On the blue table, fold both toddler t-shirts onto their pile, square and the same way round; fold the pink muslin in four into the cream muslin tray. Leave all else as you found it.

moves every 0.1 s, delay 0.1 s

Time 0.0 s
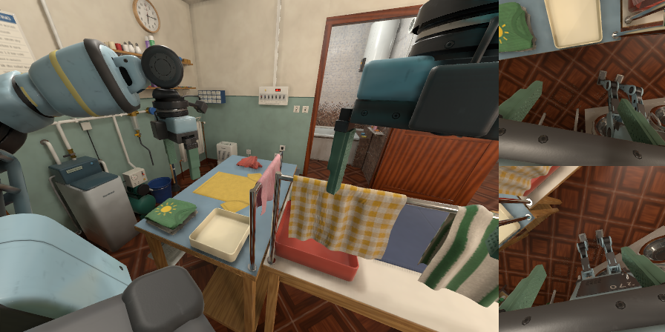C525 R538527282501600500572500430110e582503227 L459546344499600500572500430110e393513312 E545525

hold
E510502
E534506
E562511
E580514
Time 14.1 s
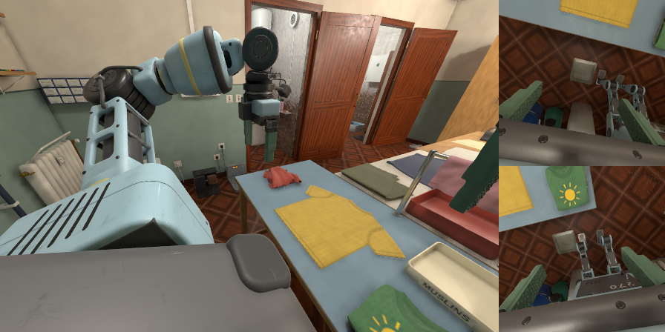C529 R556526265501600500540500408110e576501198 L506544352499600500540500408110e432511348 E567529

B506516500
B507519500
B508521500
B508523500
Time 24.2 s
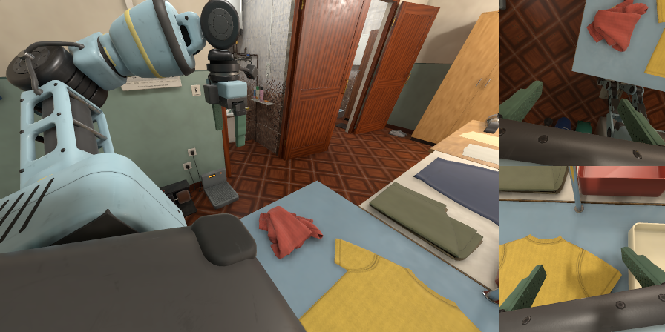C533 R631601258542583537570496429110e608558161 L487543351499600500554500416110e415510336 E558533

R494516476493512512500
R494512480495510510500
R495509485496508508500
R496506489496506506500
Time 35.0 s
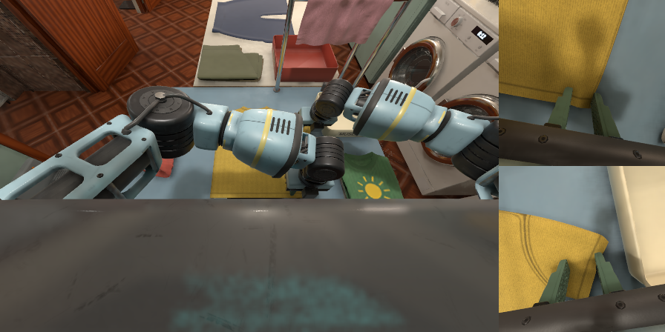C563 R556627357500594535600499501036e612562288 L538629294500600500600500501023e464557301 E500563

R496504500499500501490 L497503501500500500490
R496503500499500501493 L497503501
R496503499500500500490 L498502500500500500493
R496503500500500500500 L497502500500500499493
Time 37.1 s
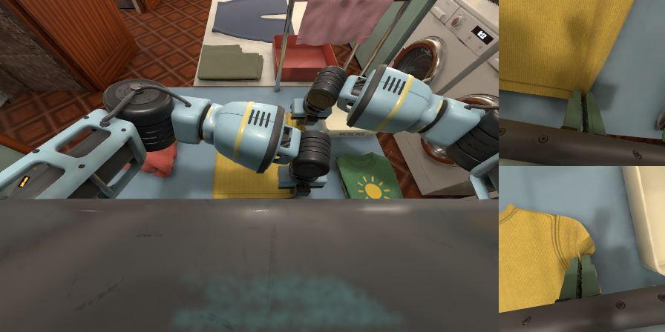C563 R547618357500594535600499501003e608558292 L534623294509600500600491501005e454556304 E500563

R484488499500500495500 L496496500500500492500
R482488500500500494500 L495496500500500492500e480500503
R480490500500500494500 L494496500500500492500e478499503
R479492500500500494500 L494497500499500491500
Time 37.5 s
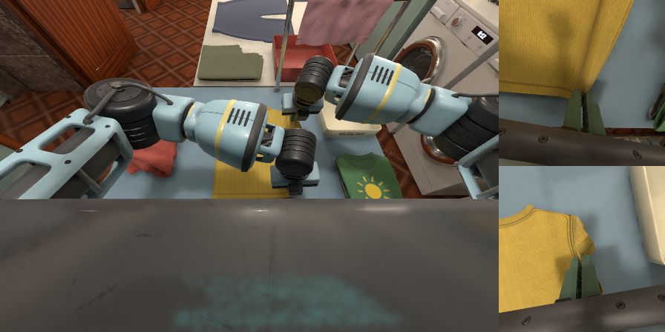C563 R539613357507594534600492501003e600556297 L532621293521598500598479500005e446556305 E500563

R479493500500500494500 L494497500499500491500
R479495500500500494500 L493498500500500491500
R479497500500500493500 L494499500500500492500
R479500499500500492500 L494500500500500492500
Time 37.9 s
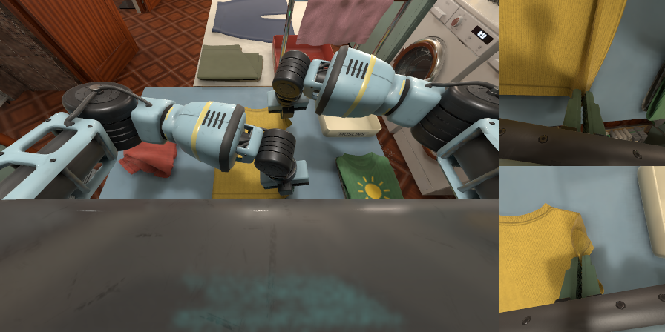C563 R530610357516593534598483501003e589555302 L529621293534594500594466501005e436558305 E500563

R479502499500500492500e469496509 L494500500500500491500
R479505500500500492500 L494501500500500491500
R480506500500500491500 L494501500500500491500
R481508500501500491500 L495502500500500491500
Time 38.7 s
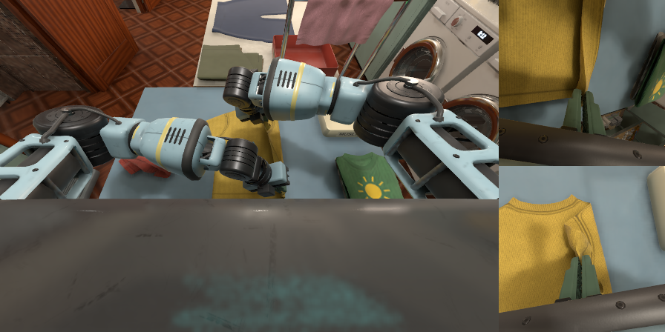C563 R514617357538586535591459501003e561556305 L524622293557582501582443500005e417567299 E500563

R487516499500500492500 L495504500500500490500
R490514500500500494500 L496504500500500492500
R494510500500500496500 L498503500500500494500
R498506500500500498500
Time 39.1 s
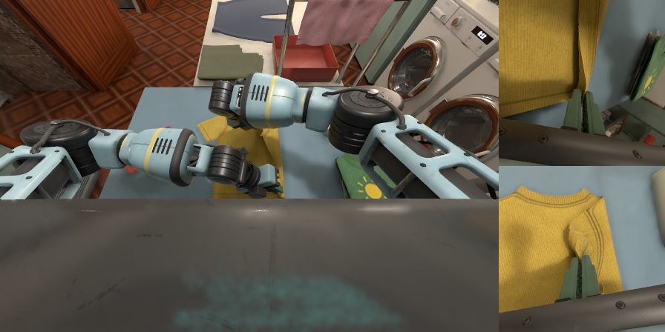C563 R510622357546582534587451501003e551559304 L523624293566575501575434500005e411571295 E500563

R499503500
hold
hold
R499501500 L498503500500500498500
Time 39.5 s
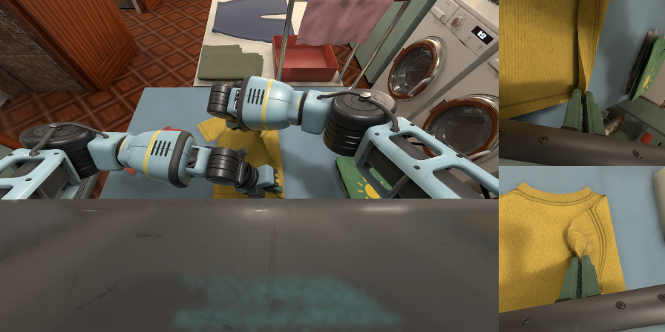C563 R509623357546582534587450501003e550560303 L522624293567574501574433500005e410571295 E500563

R498503500 L496504500500500497500
R497503500 L495504500499500497500
R497502500500500500510 L496502500500500497506
R498500500500500501509 L497500500500500499500
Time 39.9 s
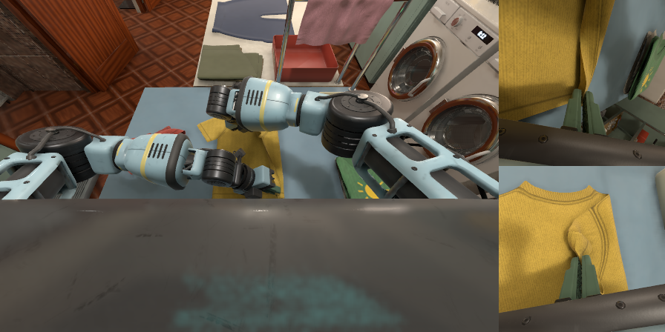C563 R509624357546582534587450501005e549560303 L521626293570571500571430500009e407573293 E500563

R499499500500500501519 L499498500500500502513
R500497500500500502500 L500497500500500504500
R499498500500500503506 L499497500500500504500
R498498500500500505500 L498497500500500505500
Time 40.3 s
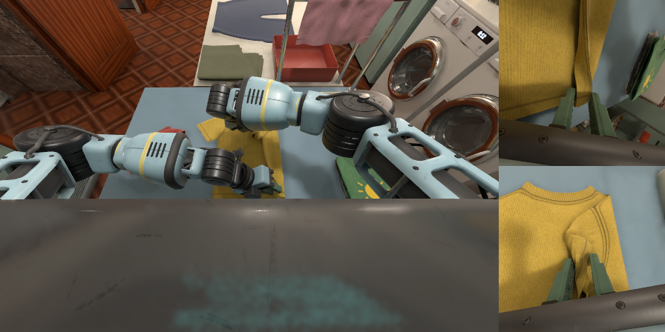C563 R508624357545583534588452501025e549560303 L520625293568574500574432500022e408572294 E500563

R497500500500500508500 L496499500500500507500
R496500500500500509500e514497502 L496499500500500508500
R494500500500500510500 L495500500500500509503
R489498500500500510500 L491500500500500508500
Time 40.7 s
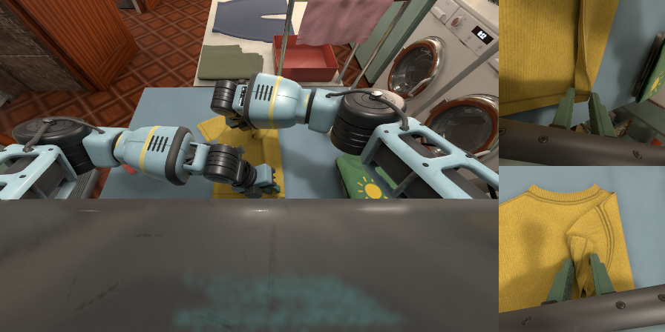C563 R506623357533588535593464501025e555560304 L518624293558581501581442500022e411568297 E500563

R484499499500500509500 L488500500500500508500e501487505
R478499499500500509500 L484500500500500508500e499486504
R475498500500500509500 L481500500500500508500e496487503
R479498500499500509500 L479500500500500508500
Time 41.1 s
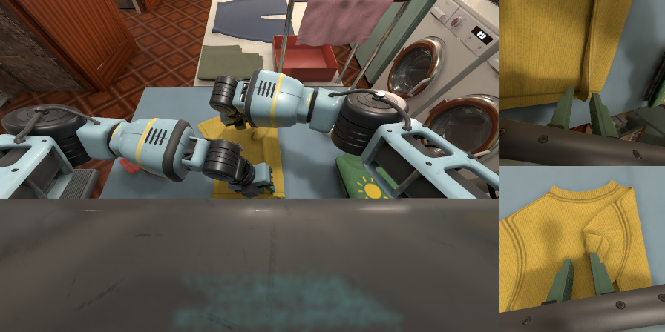C563 R498623357521591535597478501025e554560304 L512624293549587500587451501025e410562299 E500563

R484496499499500509503 L479499500500500508500
R493493498499500509500 L479496501500500510500
R500489496497500507500 L478493502500500511503
R504483494496500506500 L477489504500500512500
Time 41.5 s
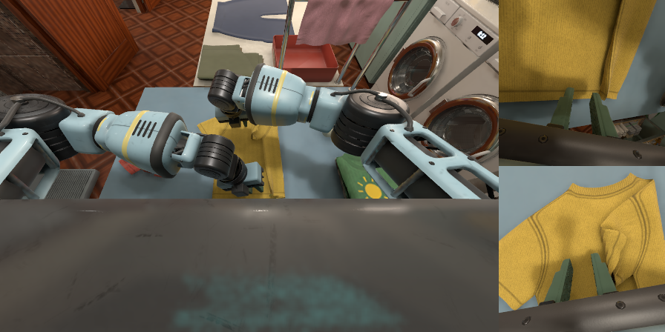C563 R494619356510594532599490501028e557560304 L503622294536593501593464501028e408557299 E500563

R504479492496500506500 L476486505500500512500
R505477490496501506500 L476484506500500512500
R506478489496501506504e519491502 L476483506500500512505e498475503
R508480489495500504500 L477483507500500510500e495475501
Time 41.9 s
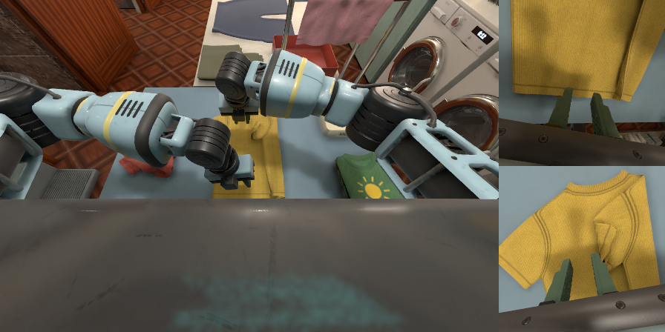C563 R495611352502596527600498501028e563559305 L494616295522598500598478501032e407550300 E500563

R511481489494500501505 L477483509500500507500
R516483487494500500500 L477482510500500506500
R520482487494500500500 L476481511500500506505
R524483486494500500500 L477480511500500506500
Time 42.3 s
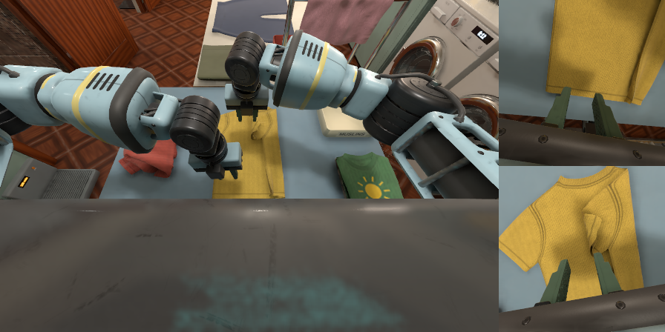C563 R502602346500598519600500501036e573555305 L482607300510600500599490501038e402539298 E500563

R527483485494500500505 L477480513500500506500
R530483484494500499500 L477479514500500507500
R530484485494500499500 L479479514500500506500
R519491491 L487487509
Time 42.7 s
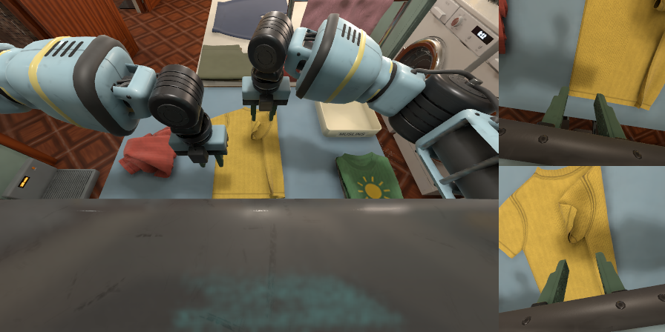C563 R514595340500599510600500501041e584553304 L473598305501600500600499501038e397533296 E500563

R507497497498500500500 L495496503500500501503
L499500501500500501500
hold
hold
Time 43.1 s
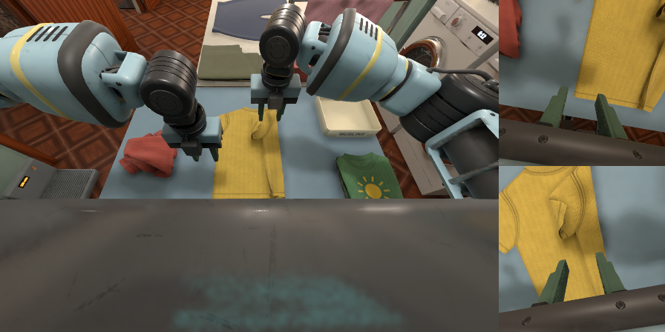C563 R516594339500600509600500501041e585552303 L471596306500600500600500501041e396532295 E500563

hold
R506501479499500500497e513500496 L497498520503500500497
R513501458498500500500e524502492 L495496540506500500495
R517501451498500500500e527503490 L495495546508500500500
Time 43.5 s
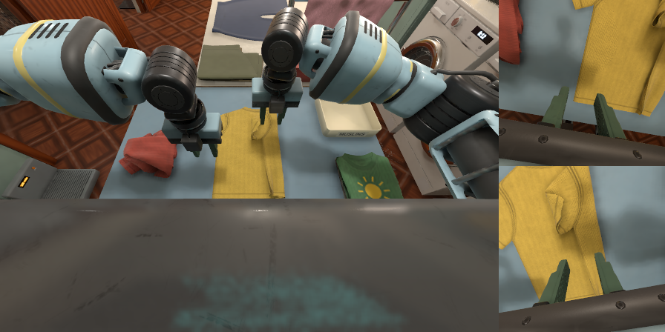C563 R519594330500600508600500501038e590553302 L470596314500600504600500501036e396531295 E500563

R517502454497500500496e526495491 L497496544508500500500
R515503457497500500500e523493492 L498497542508500500500
R514503460497500500500 L498498540508500500496
R513503465497500500500 L499499535508500500500e506498503
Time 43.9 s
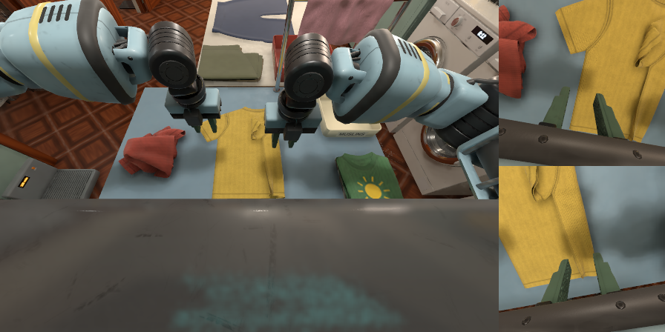C563 R525595311500600504600500501034e600552298 L469594332500599515600500501032e398531296 E500563

R512503470497500500496 L500499531508500500497
R510504476497500500500 L502500528508500500500
R508505480 L505502525507500500500
R507507484499500499500 L513505523505500500500
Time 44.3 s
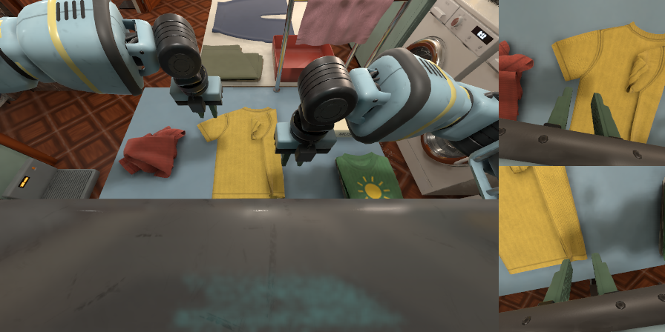C563 R529597301499600501600500501030e605554295 L469594345500597526600500501029e401531298 E500563

R507509485499500499495 L523509521504500500496
R508511486 L534513520504500500500e534506514
R507512487 L542515518504500500500e541507514
R506514490 L548518516504500500500e546511513
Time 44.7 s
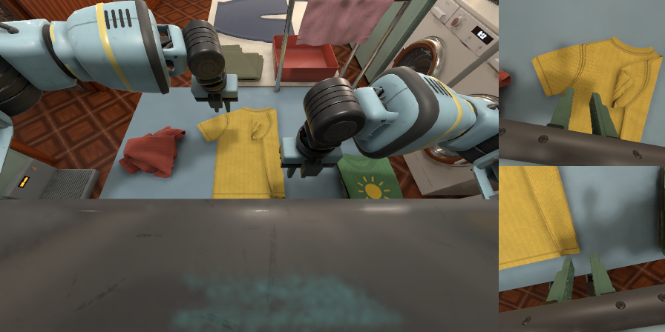C563 R532601294500600500600500501025e608556292 L482600354499595531600501501025e415534304 E500563

R505515492500500500496 L550519513504500499496e547514510
R503516493 L549521510504500499500e547515507
R501515496 L547519507504500500500
R499518498 L546520502
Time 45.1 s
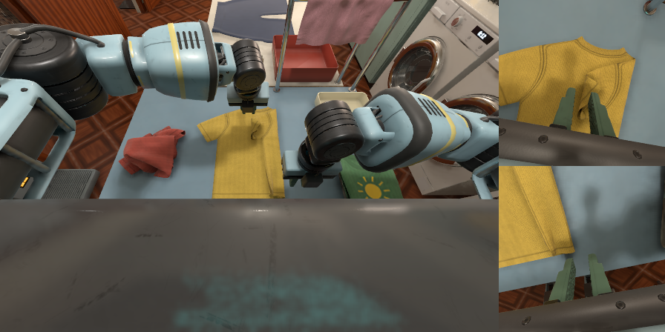C563 R534607292500600500600500501021e610559291 L501607358500593536600500501021e431539307 E500563

R497519499 L544519500
R494520500 L536520499
R492521500 L527521500
R492521500500500501500 L516522500
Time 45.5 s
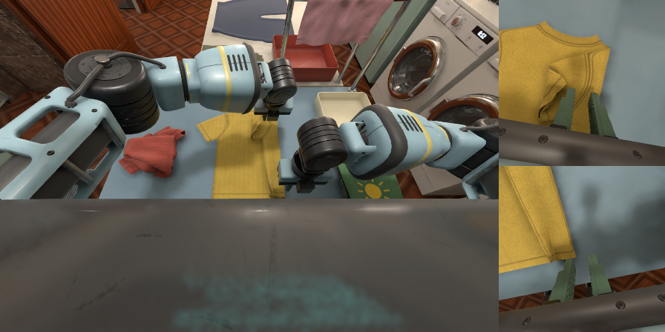C563 R531617291501600500600499501021e608565290 L519617359499593537600501501021e453548305 E500563

R493520500 L507521500e510510496
R492516500 L501516500e503506498
R491511500 L499509500e499504499
R495506499 L499505500e499502499
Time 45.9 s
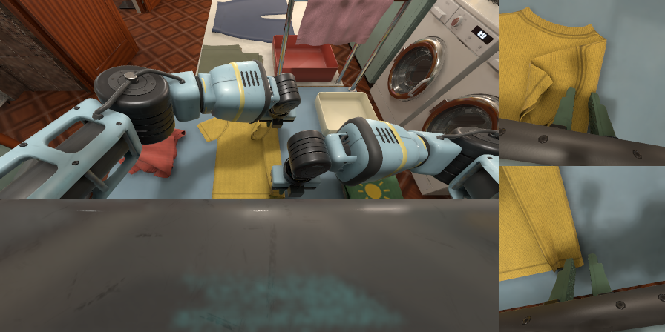C563 R528624291500600500600500501021e605569290 L520624359499593537600500501021e456552304 E500563

hold
R500500500
hold
R499500500 L498500500
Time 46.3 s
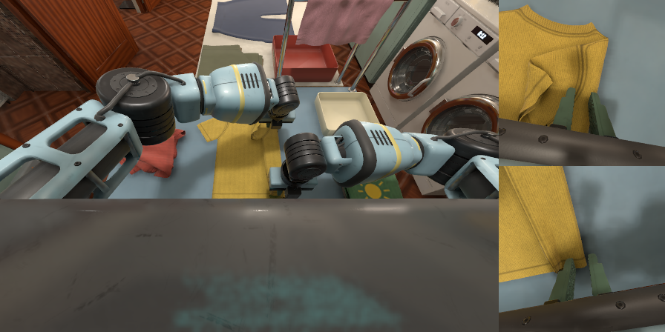C563 R528624291500600500600500501021e605570290 L520624359499593537600500501021e456552304 E500563

R494501500 L492501500
R489502500 L486502500
R487503500 L482502500
R486502500 L481502500
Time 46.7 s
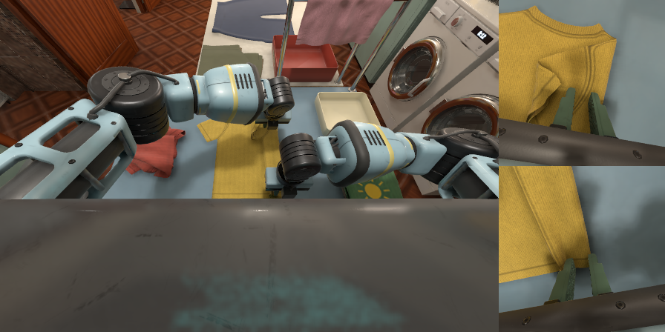C563 R525625291500600500600500501021e602571291 L516625359499593537600500501021e453552305 E500563

R487502500e486500507 L481501500
R487502500 L481501499
R487501500 L480501499
R486501500 L479501499e479495501
